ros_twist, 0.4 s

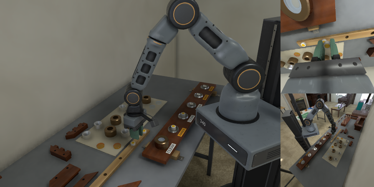R 431 -156 899, 1 0 -100, 79 62 1, 19. Base. Camera 657 584 1474, -29 -85 -45, -93 36 -6

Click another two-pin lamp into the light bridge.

twist: {linear: {x: -0.255, y: -0.123, z: 0.001}, angular: {x: 0.00, y: 0.00, z: 0.00}}
gripper: {position: 0.008}
cmd_vel: {linear: {x: 0.000, y: 0.000}, angular: {z: 0.000}}
